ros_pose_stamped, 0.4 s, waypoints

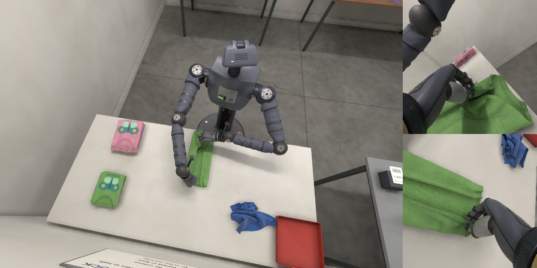R 654 -58 42, -3 -41 -91, 8 91 -41, 0, tips 16 42 122, 21 57 125, 4 55 124, -12 53 122, -28 55 109. L 357 -71 75, 7 -41 -91, -16 89 -42, 0, tips 16 -42 123, 21 -57 125, 4 -55 124, -13 -51 122, -28 -53 109. Base. Camera 857 113 1298, -39 -15 -91, -37 93 1
right_pose: {position: {x: 0.6539, y: -0.0578, z: 0.0415}, orientation: {x: -0.044, y: -0.977, z: 0.208, w: 0.008}}
right_gripper: {position: 0.0000}
right_thumb: {thumb_x: 0.0155, thumb_y: 0.0420, thumb_z: 0.1224}
right_index: {index_x: 0.0206, index_y: 0.0567, index_z: 0.1248}
right_middle: {middle_x: 0.0043, middle_y: 0.0554, middle_z: 0.1243}
right_ring: {ring_x: -0.0122, ring_y: 0.0526, ring_z: 0.1216}
right_little: {little_x: -0.0278, little_y: 0.0549, little_z: 0.1088}
left_pose: {position: {x: 0.3568, y: -0.0709, z: 0.0752}, orientation: {x: -0.086, y: 0.973, z: -0.214, w: 0.015}}
left_gripper: {position: 0.0000}
left_thumb: {thumb_x: 0.0160, thumb_y: -0.0418, thumb_z: 0.1225}
left_index: {index_x: 0.0207, index_y: -0.0569, index_z: 0.1253}
left_middle: {middle_x: 0.0037, middle_y: -0.0550, middle_z: 0.1240}
left_ring: {ring_x: -0.0125, ring_y: -0.0508, ring_z: 0.1219}
left_little: {little_x: -0.0276, little_y: -0.0532, little_z: 0.1094}
base: {forward: 0.0000, left: 0.0000, turn_left: 0.000}

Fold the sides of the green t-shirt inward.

right_pose: {position: {x: 0.6534, y: -0.0538, z: 0.0395}, orientation: {x: -0.041, y: -0.975, z: 0.216, w: 0.010}}
right_gripper: {position: 0.0003}
right_thumb: {thumb_x: 0.0157, thumb_y: 0.0474, thumb_z: 0.1203}
right_index: {index_x: 0.0203, index_y: 0.0530, index_z: 0.1234}
right_middle: {middle_x: 0.0043, middle_y: 0.0555, middle_z: 0.1240}
right_ring: {ring_x: -0.0123, ring_y: 0.0544, ring_z: 0.1216}
right_little: {little_x: -0.0277, little_y: 0.0563, little_z: 0.1088}
left_pose: {position: {x: 0.3551, y: -0.0654, z: 0.0708}, orientation: {x: -0.083, y: 0.971, z: -0.223, w: 0.017}}
left_gripper: {position: 0.0001}
left_thumb: {thumb_x: 0.0160, thumb_y: -0.0464, thumb_z: 0.1212}
left_index: {index_x: 0.0204, index_y: -0.0508, index_z: 0.1233}
left_middle: {middle_x: 0.0039, middle_y: -0.0547, middle_z: 0.1240}
left_ring: {ring_x: -0.0125, ring_y: -0.0513, ring_z: 0.1219}
left_little: {little_x: -0.0276, little_y: -0.0534, little_z: 0.1094}
base: {forward: -0.0001, left: 0.0000, turn_left: 0.000}
